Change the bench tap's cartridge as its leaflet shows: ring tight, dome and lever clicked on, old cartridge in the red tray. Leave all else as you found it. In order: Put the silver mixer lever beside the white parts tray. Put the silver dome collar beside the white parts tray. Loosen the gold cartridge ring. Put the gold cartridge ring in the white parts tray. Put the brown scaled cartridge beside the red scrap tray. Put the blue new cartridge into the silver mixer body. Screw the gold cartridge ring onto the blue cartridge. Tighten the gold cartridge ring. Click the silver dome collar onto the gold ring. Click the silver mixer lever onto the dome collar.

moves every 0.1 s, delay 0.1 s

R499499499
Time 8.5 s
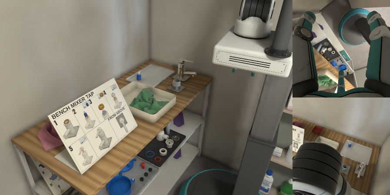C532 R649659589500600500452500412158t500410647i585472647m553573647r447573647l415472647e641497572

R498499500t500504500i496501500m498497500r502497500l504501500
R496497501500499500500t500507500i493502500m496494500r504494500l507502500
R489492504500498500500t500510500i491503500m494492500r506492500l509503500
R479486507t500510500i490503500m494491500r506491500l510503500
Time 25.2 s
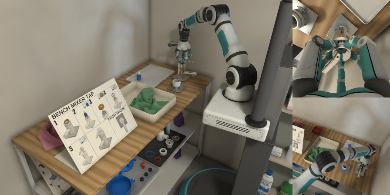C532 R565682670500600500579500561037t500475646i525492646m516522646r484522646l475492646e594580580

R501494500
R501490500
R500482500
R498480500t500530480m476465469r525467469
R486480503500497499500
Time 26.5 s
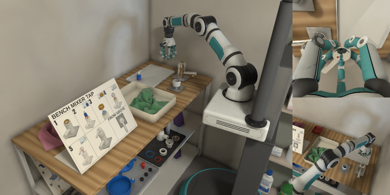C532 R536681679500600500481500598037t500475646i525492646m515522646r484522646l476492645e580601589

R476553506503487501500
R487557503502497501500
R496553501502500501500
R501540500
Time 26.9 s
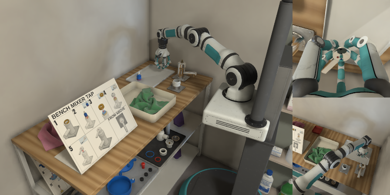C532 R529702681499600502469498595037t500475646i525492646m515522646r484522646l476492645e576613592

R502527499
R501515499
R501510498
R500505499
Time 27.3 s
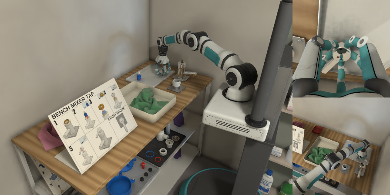C532 R529713681499600503470497595037t500475646i525492646m515522646r484522646l476492645e575620593

R500503499
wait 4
Rt500516492i478508488m486479487r515480487l522507488
R501498498t500499500i499500500m500499500r500499500l501500500
Ri501500500m500501500r500501500l499500500
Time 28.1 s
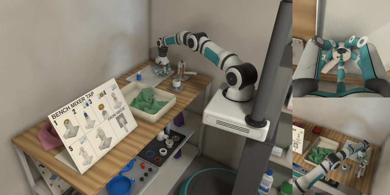C532 R529714681499600503470496595037t500475646i525492646m516523646r484522646l475492646e575621593

hold
Rt500500499m500500499r500500499
Ri500500499l500500499
Rt500495500i504499500m502502500r498503500l496498500
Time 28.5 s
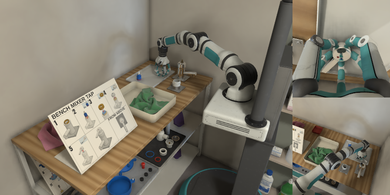C532 R529714681499600503470496595042t500473646i527492646m517525646r483524646l473492646e575620593

Rt500493501i506498500m504504500r497504500l494497500
R500499499t500493501i506497501r497504500l494497501
Rt500497501i503498501m502502500r498502500l497499501
Rt500498500
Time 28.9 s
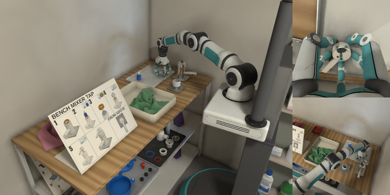C532 R529714681499600503470496595053t500466646i533489647m520529647r480528646l467489647e575620593

hold
Rt500498501m500499500
hold
R501499499t500495501i504499500m502503500r498503500l496499500
R501496499t500490500i507498500m504506500r496506500l492498500
R501488499t500485500i509497500m506508500r494508500l490497500
R500474499t500491500
R500459499t500497500
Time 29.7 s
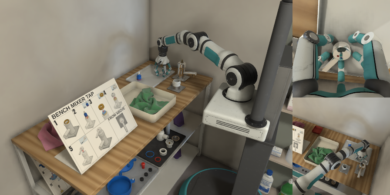C532 R529711681499600503470497595070t500454647i540487647m525534647r475534646l460487647e575617592

R501447498t500502500
R507441496499502500500
R517442493498504499500
R523453492497515499500
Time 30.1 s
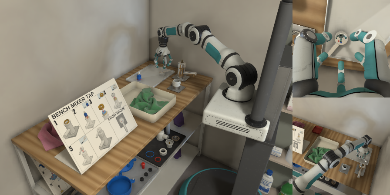C532 R530692681499600503471496596074t500454647i542486647m526536647r473536646l457486647e577608590

R524468492498533500500
R523481492499545500500
R523486491499548500500
R524488491499548500500
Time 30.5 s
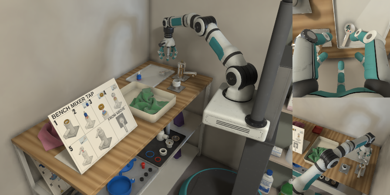C532 R541677678500600501521499598074t500455647i542486647m526536647r473536646l457486647e583593586

R525489491500548500500
R525490491500548500500
R525492491500548500500
R523494492500548500500
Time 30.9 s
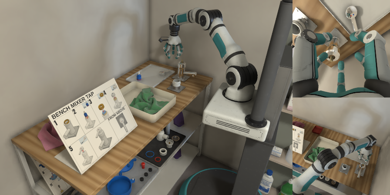C532 R550673675500600501574500567074t500455647i542486647m526536647r473536646l457486647e588586583

R521496492500548500500
R522502492500540500500
R526510490500525500500
R523520492500511500500
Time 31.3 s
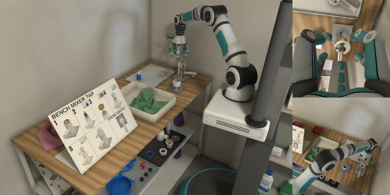C532 R559672672500600500600500507074t500455647i542486647m526536647r473536646l457486647e592580580

R512527495500504500500
R502529498
R500525499
R501517499t500504500i496502500m498497500r502498500l504501500
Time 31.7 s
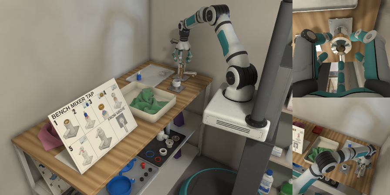C532 R565684670500600500600500496074t500455647i542486647m526536647r473536646l457486647e594582582

R501510498t500507500i493503500m496495500r504495500l507502500
R500504499t500510500i490504500m494492500r506492500l510503500
Ri494502500m494491500r507491500l507502500
Rt500505500i494502500m497496500r503496500l506502500
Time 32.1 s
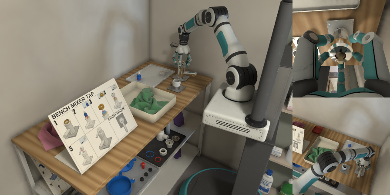C532 R565689670500600500600500496059t500463647i535489647m522531647r477531647l464488647e594583582

Rt500501500i496501500m497496500r500501500l501500500
Rt500513495i482506492m490486493r511485493l519506492
Rt500526487i467510480m480472481r521471481l535511480
Rt500533481i458513470m474465470r527463470l545514469
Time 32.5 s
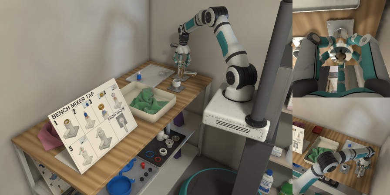C532 R565689670500600500600500496052t500466646i531490646m520527646r479529646l466489647e594583582

Rm475466471r526464471
Rt500532481m475465471r526463470
Rl545513469
hold
R501496498
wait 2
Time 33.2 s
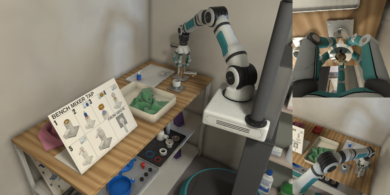C532 R565688670500600500600500496051t500467646i530491646m519526645r480528646l466490646e594582582

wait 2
R500497499
R500494499
R500488499m474466471r525462470
R500482499
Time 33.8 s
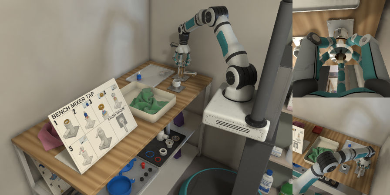C532 R565687670500600500600500496051t500467646i530491646m519526645r480528646l466490646e594582582

R501474499
R499469498
R490468497500498500500
R478473496500497500500
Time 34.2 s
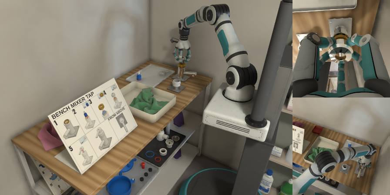C532 R564676670500600500600500497051t500467646i530491646m519526645r480528646l466490646e594578578

R461486495500501500500
R447500493500506500500
R440512492500509500500
R439518492500510500500
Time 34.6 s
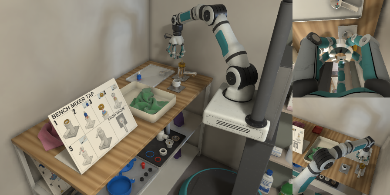C532 R550672668500600500600500495051t500467646i530491646m519526645r480528646l466490646e588580578

R442525492500510500500
R446532493500510501500
R457542494500505501500
R468550496501499501500
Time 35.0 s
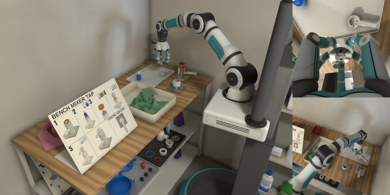C532 R522685665501600500598499479051t500467646i530491646m519526645r480528646l466490646e573596582

R483552498
R495548499
R501535499
R502522499m473467472r524462470l545512469
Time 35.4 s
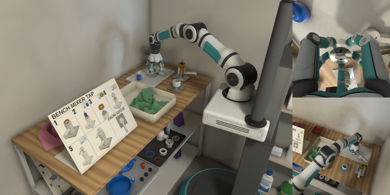C532 R515704664501600500598500481051t500467646i530491646m519526645r480528646l466490646e569605585

R501513500
R501510500
R501505499
R501502499
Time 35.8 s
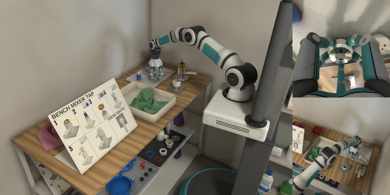C532 R515712664500600501598500481051t500467646i530491645m518527645r479528646l466489646e568609586

hold
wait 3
R501499499i460511473m475466472r526462470l545513469
R501500499
hold
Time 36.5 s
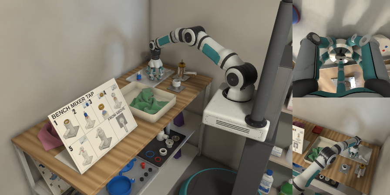C532 R516713664500600501598500481051t500467646i530491645m518527645r479528646l466489646e568610586

R501500499
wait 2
R500498499t500525487i468509481m480473481r521469479l537511478
Rt500509496i488503495m492490495r508488495l514504495
Rt500499500i500500501m500500501r500500501l500500501
R501498499i501500500m500501500l499500500
Rr500500499
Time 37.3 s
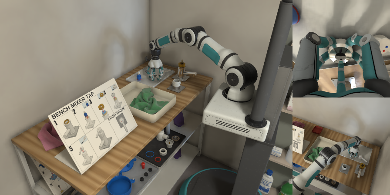C532 R516713664500600501598500481053t500465646i531490646m519527646r479529646l465489647e568610586

Rt500500499i500500499m500500499r500500499l500500499
Rt500498500i502500500m501502500r499501499l499499500
Rt500495500i507498500m504505500r497504500l497498500
Rt500494501i508497500m504505500r497504500l496498500
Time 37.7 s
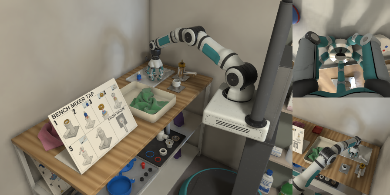C532 R516713664500600501598500481057t500464646i533490646m520529646r477530646l463489647e568609586

Rt500496500i505497500r498503500l498499499
R501498499t500498500r500501500l499500499
R501496499l501500500
R500489499
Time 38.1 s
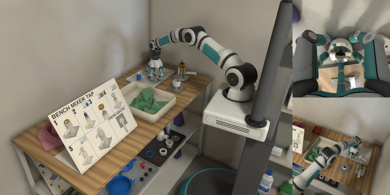C532 R516713664500600501598500481067t500458646i539487646m524534646r475534646l460487646e568609586

R500476499
R502462500
R508449500
R517443500500504500500
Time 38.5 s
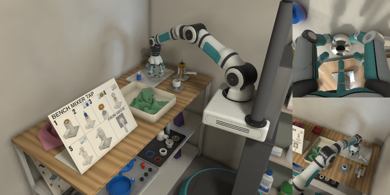C532 R516704664500600501598500481067t500458646i539487646m524534646r475534646l461487647e569604584

R531445502500511500500l499500500
R545454504499519500500
R556464505499527500500
R561473506500534500500
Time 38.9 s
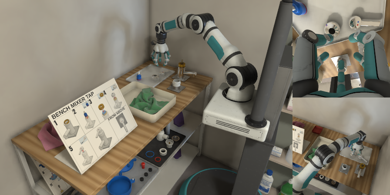C532 R528682665500600501594501466067t500458646i539487646m524534646r475534646l461487647e578589581

R563480506500538499500
R561487505499536499500
R554499504499525500500
R542511504500514500500
